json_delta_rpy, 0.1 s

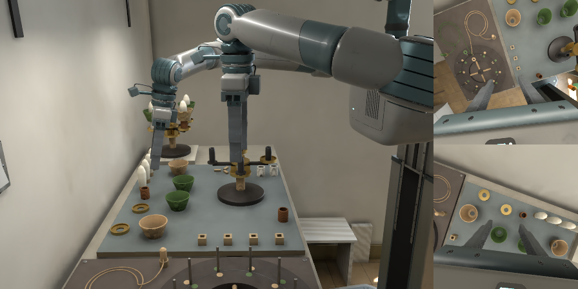R 779 -12 174, 21 0 -98, 0 -100 0, 76. L 595 301 294, 0 0 -100, -36 -93 0, 70. Base. Camera 760 1056 564, -15 -94 -31, -99 16 -3

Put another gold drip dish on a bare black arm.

{"right": {"position": {"x": 9.8, "y": 0.9, "z": -20.8}, "rotation": {"roll": -0.1, "pitch": -0.6, "yaw": 0.0}}}
